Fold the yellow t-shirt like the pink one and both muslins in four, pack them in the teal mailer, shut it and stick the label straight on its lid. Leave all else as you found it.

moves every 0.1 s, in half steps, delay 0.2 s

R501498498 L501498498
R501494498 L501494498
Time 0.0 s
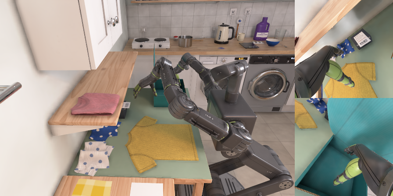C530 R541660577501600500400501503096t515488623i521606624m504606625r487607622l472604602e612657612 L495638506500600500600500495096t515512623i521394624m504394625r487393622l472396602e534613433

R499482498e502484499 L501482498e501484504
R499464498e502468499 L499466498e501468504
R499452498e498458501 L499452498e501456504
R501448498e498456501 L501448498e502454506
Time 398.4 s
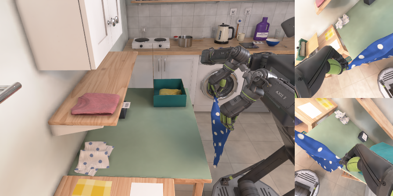C530 R587621469514599499401514501000t512551621i521546624m501553627r488547622l472549609e591595541 L581621413514599499599486496000t515460625i521449626m505452626r488453622l473451609e617578337

hold
hold
hold
hold
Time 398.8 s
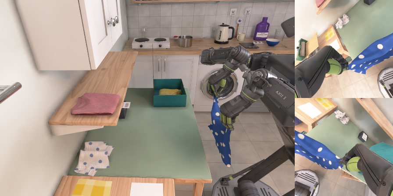C530 R587621469514599499401514501000t512551621i521546624m501553627r488547622l472549609e591595541 L581621413514599499599486496000t515460625i521449626m505452626r488453622l473451609e617578337

hold
hold
hold
hold
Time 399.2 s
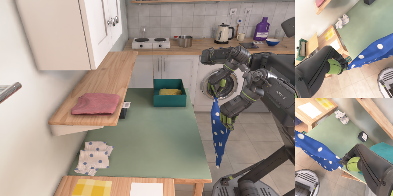C530 R587621469514599499401514501000t512551621i521546624m501553627r488547622l472549609e591595541 L581621413514599499599486496000t515460625i521449626m505452626r488453622l473451609e617578337

hold
hold
hold
hold
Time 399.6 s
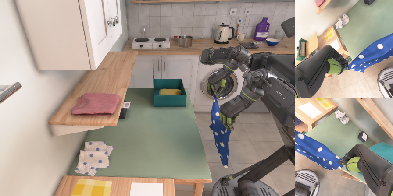C530 R587621469514599499401514501000t512551621i521546624m501553627r488547622l472549609e591595541 L581621413514599499599486496000t515460625i521449626m505452626r488453622l473451609e617578337

hold
hold
hold
hold
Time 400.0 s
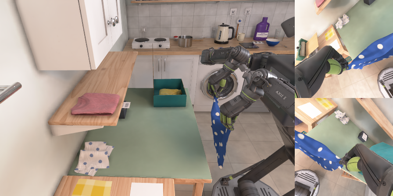C530 R587621469514599499401514501000t512551621i521546624m501553627r488547622l472549609e591595541 L581621413514599499599486496000t515460625i521449626m505452626r488453622l473451609e617578337

hold
hold
hold
hold
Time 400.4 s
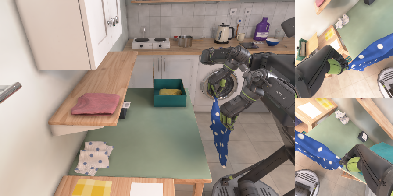C530 R587621469514599499401514501000t512551621i521546624m501553627r488547622l472549609e591595541 L581621413514599499599486496000t515460625i521449626m505452626r488453622l473451609e617578337

hold
R502520501e503500510 L503518503
R502540501501500502500e507496517 L505538503
R502546501e507494519 L504546501499500502500
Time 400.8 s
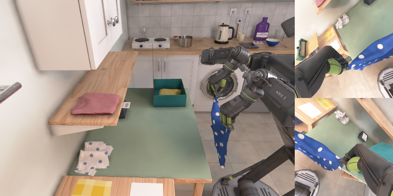C530 R587622469514599499401514501000t512551621i521546624m501553627r488547622l472549609e591595541 L581621413514599500599486496000t515460625i521449626m505452626r488453622l473451609e617578337

R502546501499500502500e508492514 L502546501
R501546502499500504500e506496515 L503546503501500502500
R501546502e505492511 L503546503501500502500
R502546501e503494505 L504546501
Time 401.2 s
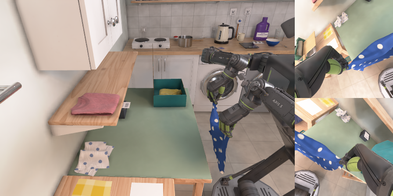C530 R587633469513599499401513501000t512551621i521546624m501553627r488547622l472549609e593594545 L581632413513599499599487496000t515460625i521449626m505452626r488453622l473451609e616583337

R502548501501500502500e502494506 L504548501501500502500
R502546501 L502546501501500504500
R502546501501500502500 L504546501
R501548502501500502500 L502544501
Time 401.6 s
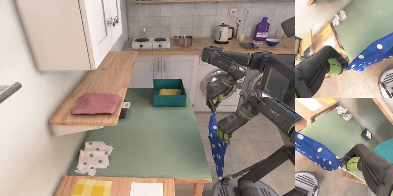C530 R587643470511599500401511501000t512551621i521546624m501553627r488547622l472549609e593592546 L581643413512599499599488496000t515460625i521449626m505452626r488453622l473451609e615587337

R501548502 L501544502499500502500
R501546502499500504500 L501546502
R501546504 L502546501501500504500
R501546502e502522499 L502546501
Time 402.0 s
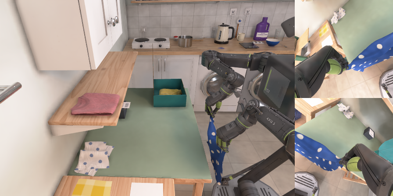C530 R586654470510599500401510500000t512551621i521546624m501553627r488547622l472549609e593599546 L581653413510599499599490496000t515460625i521449626m505452626r488453622l473451609e615592337

R501548502501500502500 L502544501
R501548502501500504500 L501544502499500502500
R499546502 L501544502e490518509
R495544503 L498544501499500504500e493518506
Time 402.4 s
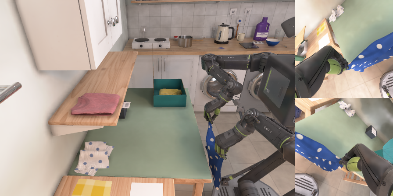C530 R586665470508600500400508500000t512551621i521546624m501553627r488547622l472549609e594604546 L581663413509600500600491496000t515460625i521449626m505452626r488453622l473451609e614598337

R490540503499500504500e509534502 L490538501e495518505
R476526504500500506500e507524504 L478524502501500504500e496512507
R464512506500500506500 L464512504500500506500e489506507
R455506504500500508500 L455508504500500508500e488504509
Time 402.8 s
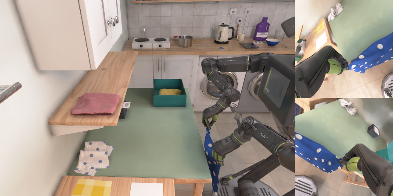C530 R584674470506600500400506500000t512551621i521546624m501553627r488547622l472549609e595611546 L579673413507600499600493496000t515460625i521449626m505452626r488453622l473451609e612602339

R454504504500500508500 L454504504500500508500e487502512
R455500504500500506500 L455500502500500506500e487498512
R455494504 L455494502501500504500
R455488504 L455488504
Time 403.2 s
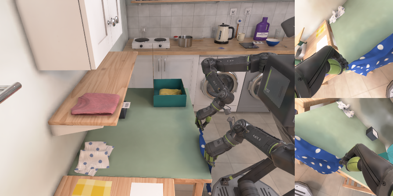C530 R574676470501600500400501500000t512551621i521546624m501553627r488547622l472549609e596612546 L569675414501600499600499496000t515460625i521449626m505452626r488453622l473451609e610603341

R455484504 L455486502
R455484504 L455486502
R455484504 L455486502
R455486502 L455484504
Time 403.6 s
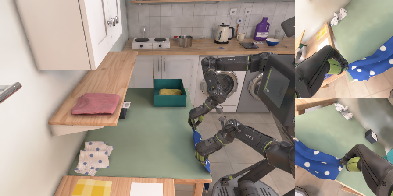C530 R564674471500600500400500500000t512551621i521546624m501553627r488547622l472549609e595610547 L559673414501600500600499496000t515460625i521449626m505452626r488453622l473451609e608602342

R459486503 L457484503499500502500
R476490502 L474490503
hold
hold
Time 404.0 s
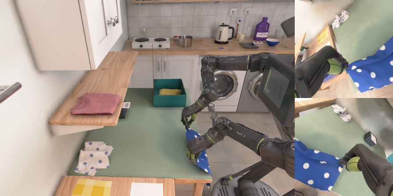C530 R554671471500600500400500500000t512551621i521546624m501553627r488547622l472549609e595608546 L549670414500600500600500496000t515460625i521449626m505452626r488453622l473451609e605601345

hold
hold
hold
hold
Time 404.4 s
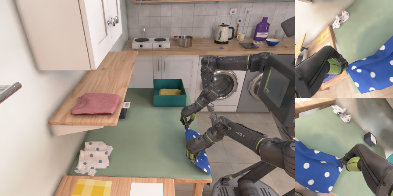C530 R554671471500600500400500500000t512551621i521546624m501553627r488547622l472549609e595608546 L549670414500600500600500496000t515460625i521449626m505452626r488453622l473451609e604601345

hold
R488494503e497490495 L490494501e491492506
R476490502 L476492502e487488512
R471490502 L469490502
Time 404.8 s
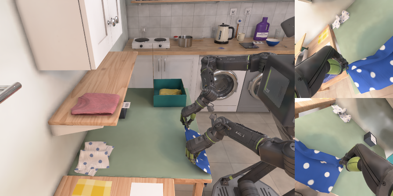C530 R553671471500600500400500500000t512551621i521546624m501553627r488547622l472549609e595608546 L548670414500600500600500496000t515460625i521449626m505452626r488453622l473451609e604601345

R470490504 L469492502
R472490503 L469490502500498500500
R472490503 L472490503
R471490502501500502500 L472490503
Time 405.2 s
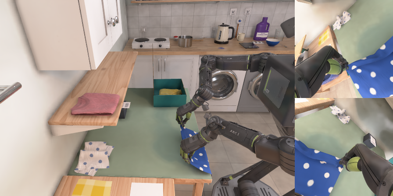C530 R547670471500600500400500500000t512551621i521546624m501553627r488547622l472549609e594606545 L541669414500600500600500496000t515460625i521449626m505452626r488453622l473451609e602599348

R471490502 L471492502
R473492501 L471492502
R472492503e495492491 L472492503
R472492503e495490491 L471490502
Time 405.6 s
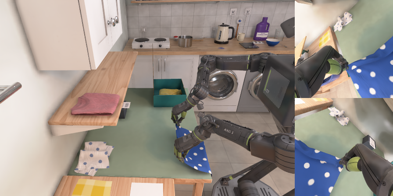C530 R540668471500600500400500500000t512551621i521546624m501553627r488547622l472549609e593605543 L535667415500600500600500496000t515460625i521449626m505452626r488453622l473451609e600598350

R472492503 L471490502
R472492503 L471492502
R470490504 L472492503
R472492503 L472492503
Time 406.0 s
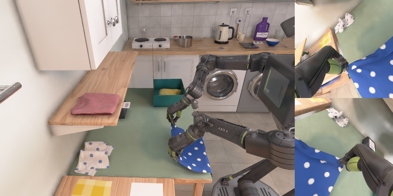C530 R533667472500600500400500500000t512551621i521546624m501553627r488547622l472549609e592604541 L528666415500600500600500496000t515460625i521449626m505452626r488453622l473451609e597598353

R472494503 L471492502
R471494502 L471492502
R474492503 L474492503
R486494502 L484494502
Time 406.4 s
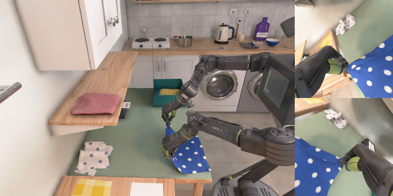C530 R526666472500600500400500500000t512551621i521546624m501553627r488547622l472549609e591604539 L521665415500600500600500496000t515460625i521449626m505452626r488453622l473451609e595598356

R496496501
hold
hold
hold
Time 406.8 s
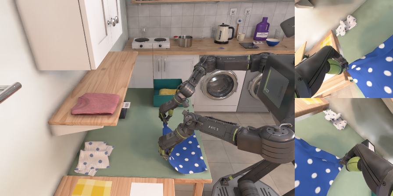C530 R523665472500600500400500500000t512551621i521546624m501553627r488547622l472549609e590604537 L518664416500600500600500496000t515460625i521449626m505452626r488453622l473451609e593598359

hold
hold
R515500502 L517498502500498500500e501494498
R530502502 L532500502e509494487
R534504501499498498500 L538500502501498502500e510498485
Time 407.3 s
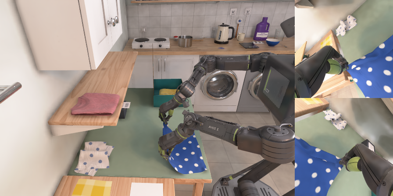C530 R523665472499600500400499500000t512551621i521546624m501553627r488547622l472549609e590604537 L518664415500600500600500497000t515460625i521449626m505452626r488453622l473451609e593598358

R534506501 L538502502500496500500
R532506504 L535502501500496500500
R532506502500498500500 L535502501
R532508504e506502513 L536506503500498500500
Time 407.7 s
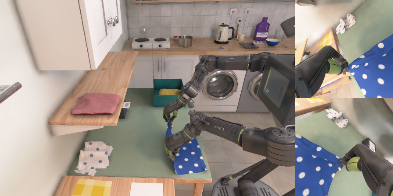C530 R530667472500600500400500499000t512551621i521546624m501553627r488547622l472549609e591604540 L526665416500600500600500499000t516460625i521449626m505452626r488453622l473451609e595597355

R534510503500498500500e506500513 L535508505500496500500
R532510504500496500500e505502511 L535510505
R532510504 L534510503500498500500
R532510502500498500500 L534510503499498498500
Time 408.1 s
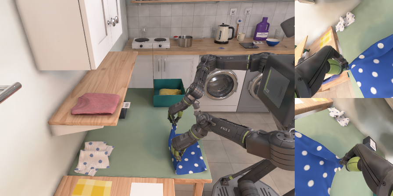C530 R537669473500600500400500498000t512551621i521546624m501553627r488547622l472549609e593605543 L533667416500600500600500501000t516460625i521449626m505452626r488453622l473451609e598598353

R532510502500498500500 L534510503499496498500
R530512504500498500500 L533512506500496500500
R526516505500498500500 L530516504
R526518503500498500500 L530520504500498500500
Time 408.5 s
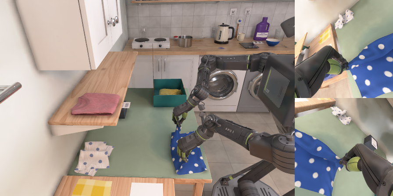C530 R543672473500600500400500496000t512551621i521546624m501553627r488547622l472549609e594606546 L540669416500600500600500503000t516460625i521449626m505452626r488453622l473451609e599600351

R526518503500498500500 L530520502500496500500e500506500
R524518504 L530520502
R524520506500498500500 L528518505500498500500
R522520504e505508505 L526522503
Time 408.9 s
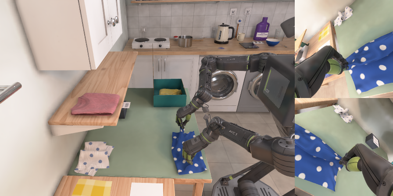C530 R549676474500600500400500494000t512551621i521546624m501553627r488547622l472549609e596609548 L546674417500600500600500505000t516460625i521449626m505452626r488453622l473451609e600602350

R518524504e502506499 L521526502
R515524502e501510498 L518528504
R515524502 L516528504
R509512502 L511514501
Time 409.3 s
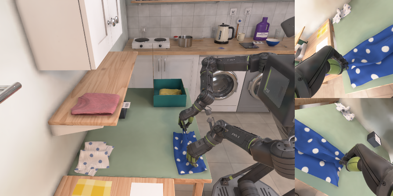C530 R553681475500600500400500494000t512551621i521546624m501553627r488547622l472549609e597611549 L551680418500600500600500506000t516460625i521449626m505452626r488453622l473451609e600604350

hold
L502498499
hold
hold
hold
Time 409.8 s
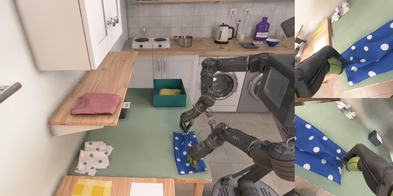C530 R554684475500600500400500494000t512551621i521546624m501553627r488547622l472549609e597613549 L552683418500600500600500506000t516460625i521449626m505452626r488453622l473451609e600607351

R502498499
hold
R502498499
R502498499
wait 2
R508498500 L509496502
R513498501 L513496501
R515496502 L515496500500498500500
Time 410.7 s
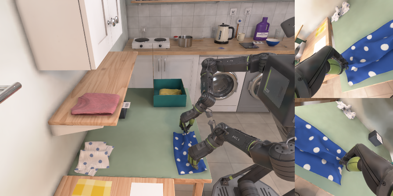C530 R554684475500600500400500494000t512551621i521546624m501553627r488547622l472549609e597613549 L552683418500600500600500506000t516460625i521449626m505452626r488453622l473451609e600607351

R517496502 L517496502
R517496502 L517496502
R515498502 L516496500
R515498502 L516496500
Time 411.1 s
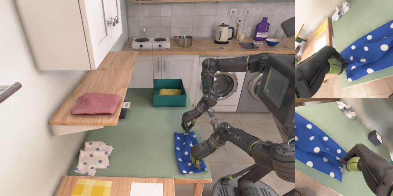C530 R557683475500600500400500494000t512551621i521546624m501553627r488547622l472549609e598613550 L555682418500600500600500507000t516460625i521449626m505452626r488453622l473451609e601607350

R517496502 L515496500
R517496502 L515496502
R515496500 L515496500
R510498499
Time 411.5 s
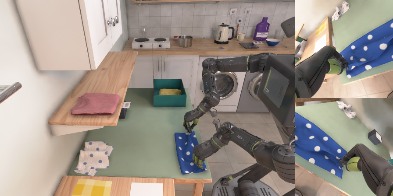C530 R560683475500600500400500494000t512551621i521546624m501553627r488547622l472549609e598614550 L558682418500600500600500507000t516460625i521449626m505452626r488453622l473451609e602607349

L504498501
hold
hold
hold
R502492501 L502494501
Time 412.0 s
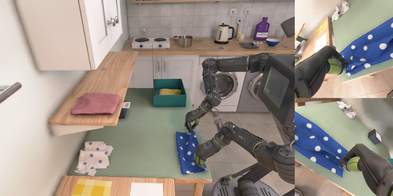C530 R561683475500600500400500494000t512551621i521546624m501553627r488547622l472549609e599614551 L560682418500600500600500507000t516460625i521449626m505452626r488453622l473451609e602608349

R505488503501500502500 L502492501499502502500
R507486502 L502490499
R507486502500502500500 L502490499500502500500
R507488502 L502492499
R511490501 L504494501
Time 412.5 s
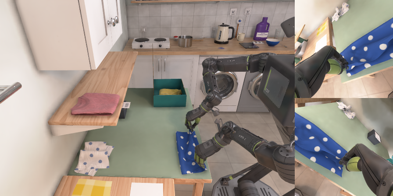C530 R562681475500600500400500494000t512551621i521546624m501553627r488547622l472549609e599613551 L560681418499600500600501506000t516460625i521449626m505452626r488453622l473451609e602607348

R513492501 L506494500
R513494501
R515496502 L504496501
R515496502 L506496500
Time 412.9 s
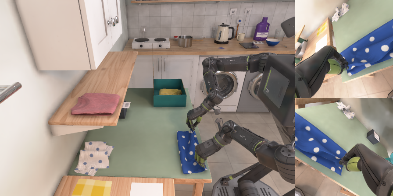C530 R564680475500600500400500495000t512551621i521546624m501553627r488547622l472549609e599613552 L560680417500600500600500505000t516460625i521449626m505452626r488453622l473451609e603607348

R515496500e498494499 L506496500
R515496500 L504496501
L504496501
hold
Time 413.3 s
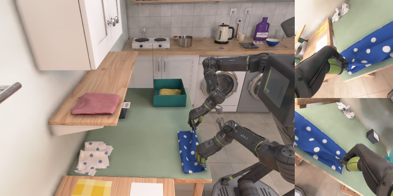C530 R566679475500600500400500495000t512551621i521546624m501553627r488547622l472549609e599612552 L561679417500600500600500505000t516460625i521449626m505452626r488453622l473451609e603607347

hold
hold
hold
R502504501 L502504499500502500500
R502510499501502502500 L502508501
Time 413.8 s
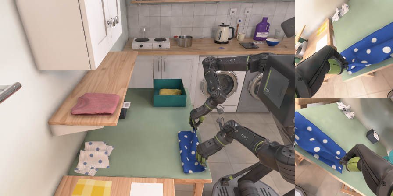C530 R567679475500600500400500495000t512551621i521546624m501553627r488547622l472549609e599612552 L561679418500600500600500505000t516460625i521449626m505452626r488453622l473451609e603607347

R502512499 L502510501500502500500
R502512499500502500500 L502510501
R501512502500502500500 L502510501500502500500
R501512502500502500500 L502510501e497500503
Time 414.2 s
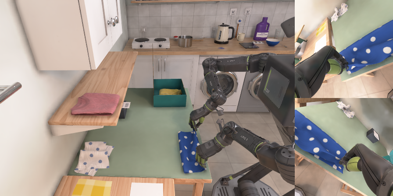C530 R567681475499600500400499496000t512551621i521546624m501553627r488547622l472549609e599614552 L561681418500600500600500504000t516460625i521449626m505452626r488453622l473451609e603607347

R496510501 L500508500
R494510502 L498506501
R494508502 L496508501
R494508500 L496508501
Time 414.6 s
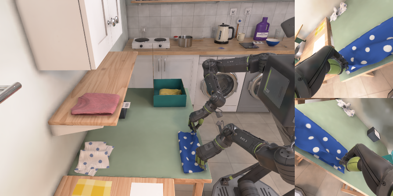C530 R566684475500600500400500497000t512551621i521546624m501553627r488547622l472549609e599615551 L561684417500600500600500503000t516460625i521449626m505452626r488453622l473451609e603608348

R494508500 L499506502
R494508502 L498506501
R492506502 L494504502
R490506501 L492504500
